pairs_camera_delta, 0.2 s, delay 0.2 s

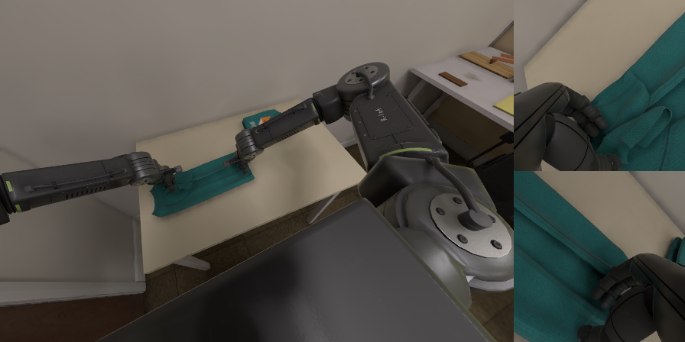R -54 -7 682, 10 71 70, -40 -62 68, 30, tips 13 18 104, 18 61 105, 3 59 105, -10 57 102, -24 61 92. L -303 52 629, 9 70 71, 40 63 -67, 30, tips 12 -18 104, 17 -60 105, 3 -60 105, -10 -58 102, -24 -60 92. Base. Camera 599, 0 -54 -84

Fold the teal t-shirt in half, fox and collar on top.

R: position x=-3 y=-8 z=-4 rotation rx=+2.2 ry=-1.1 rz=+0.7 grip=-1 thumb thumb_x=+0 thumb_y=+1 thumb_z=+0 index index_x=+0 index_y=+0 index_z=+0 middle middle_x=+0 middle_y=+1 middle_z=+0 ring ring_x=+0 ring_y=+3 ring_z=-1 little little_x=+0 little_y=+0 little_z=+0 | L: position x=-2 y=-6 z=-4 rotation rx=+1.2 ry=-0.6 rz=+0.4 grip=-2 thumb thumb_x=+0 thumb_y=-1 thumb_z=+0 index index_x=+0 index_y=+1 index_z=+0 middle middle_x=+0 middle_y=+0 middle_z=+0 ring ring_x=+0 ring_y=-3 ring_z=+1 little little_x=+0 little_y=-2 little_z=-1
